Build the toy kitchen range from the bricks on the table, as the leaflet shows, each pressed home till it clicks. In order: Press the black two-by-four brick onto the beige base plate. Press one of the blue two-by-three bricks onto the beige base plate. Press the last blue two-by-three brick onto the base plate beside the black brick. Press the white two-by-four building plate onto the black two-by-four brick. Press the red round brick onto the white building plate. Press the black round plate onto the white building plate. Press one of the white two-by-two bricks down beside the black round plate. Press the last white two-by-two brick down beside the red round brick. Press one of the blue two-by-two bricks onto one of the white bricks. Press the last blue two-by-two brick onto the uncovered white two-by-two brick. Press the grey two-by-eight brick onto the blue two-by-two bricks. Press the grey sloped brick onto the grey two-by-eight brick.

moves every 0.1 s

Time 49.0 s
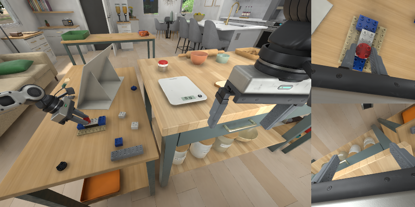C541 R546551291500600500400500502110e613517276 L416604340547586520539500408030e375541260

L500501500e500496501
L500500500500500501518
hold
hold
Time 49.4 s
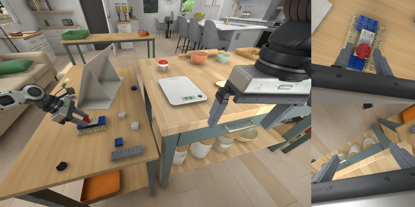C541 R546551291500600500400500502110e613517275 L416605340546587520538500408047e376540260

hold
L500497499
L500485498499502500500
L500472495499507501500
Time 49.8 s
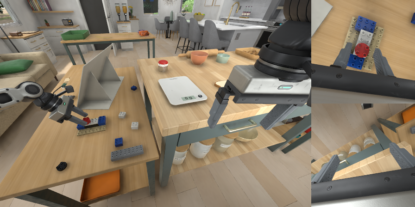C541 R546551291500600500400500502110e613517275 L416602339546587519537500407048e375539260

L499474486500520503500
L497485475499533505500
L496495470499539506500
L496499470500541506500
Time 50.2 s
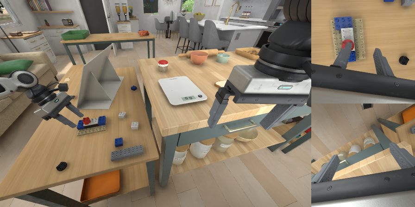C541 R546551291500600500400500502110e613517275 L415595329543590496490501401048e375538260

L497502469501542506500
L497504469502541506500
L497504469503541506500
L496504469503541505500e497495494
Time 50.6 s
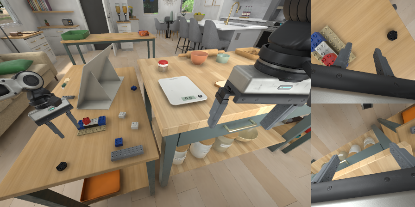C541 R546551291500600500400500502110e613517275 L413596317529594480440501420048e375538260

L496504469504541504500
L496504469505541504500
L496505469505541503500
L496505470505540502500
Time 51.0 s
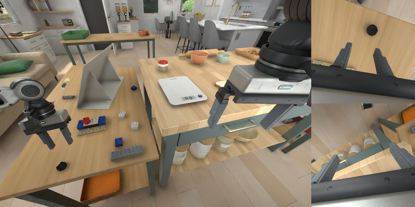C541 R546551291500600500400500502110e613517275 L412598302506597475403500476048e373536254

L496507471506539501500
L497509472506538500500
L498511477504530499500
L499511485502520499500
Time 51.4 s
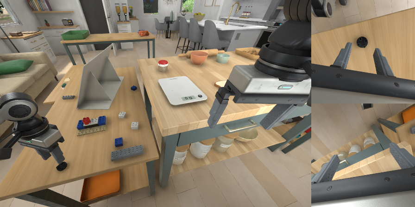C541 R546551291500600500400500502110e613517276 L411601292496598482402500521048e371534245

L499508493501510500500
hold
hold
hold
L500512501500501500500
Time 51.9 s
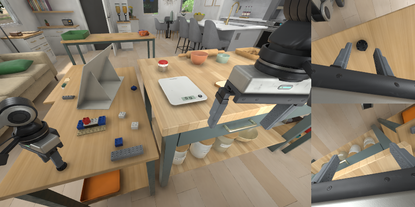C541 R546551291500600500400500502110e613517275 L410603291495598483404500530048e371534243

L500524502500502500500
L500527501
L500521500
L500513499
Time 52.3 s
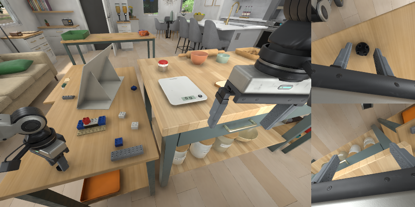C541 R546551291500600500400500502110e613517275 L410613291494598483405500531048e371537246

L500506500500500500460
L500502500500500500460
L500500500500500500466
L500500500
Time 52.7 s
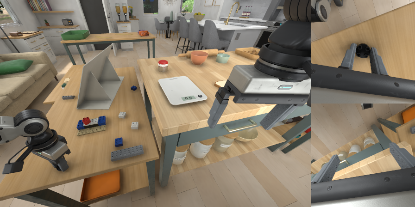C541 R546551291500600500400500502110e613517275 L410614291494598483405500531030e371537246

L500498501
L501487503500502500500
L502475509500505500500
L506471525500514500500
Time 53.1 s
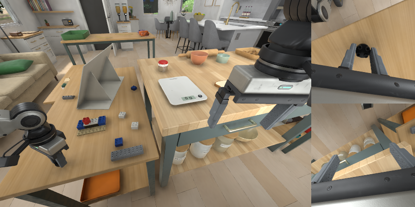C541 R546551291500600500400500502110e613517276 L411607294493598484407500537030e371536247

L511474542500524500500e509502536
L513481552500529500500
L514486555500531500500
L514488555500531500500
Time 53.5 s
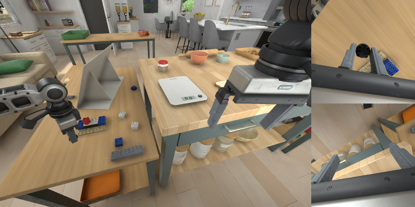C541 R546551291500600500400500502110e613517275 L416600316488598487431501572030e377538264

L514488555501531500500
L513491554501531500500
L512495550501529500500
L509504537501521500500e520498524
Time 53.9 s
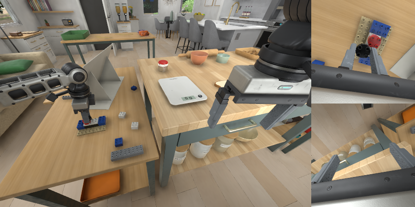C541 R546551291500600500400500502110e613517275 L422597337484598493467501594030e388539281

L505511522501512500500e512500513
L501509509501505500500
L500504502
L500501500
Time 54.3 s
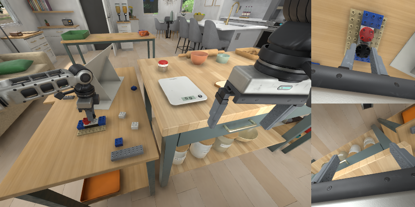C541 R546551291500600500400500502110e613517275 L422600341483598495474500597030e391539284

L500501500500500500500
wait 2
L500500500500501500500
L499501501500502500500
L499506501
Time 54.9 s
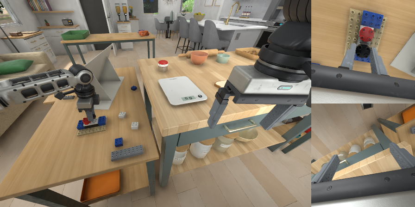C541 R546551291500600500400500502110e613517275 L422600341483598495475500597030e391539284

L499510501
L499511500
L499510500
L500509500
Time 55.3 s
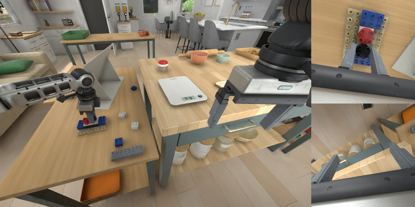C541 R546551291500600500400500502110e613517275 L422604342483598496476500597030e391541284

L500507500
L500506500
L500507500
L500509500
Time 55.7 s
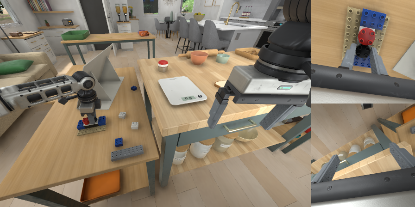C541 R546551291500600500400500502110e613517276 L422606342483598496476500597030e392542285

L500511500
hold
hold
hold
L500505500
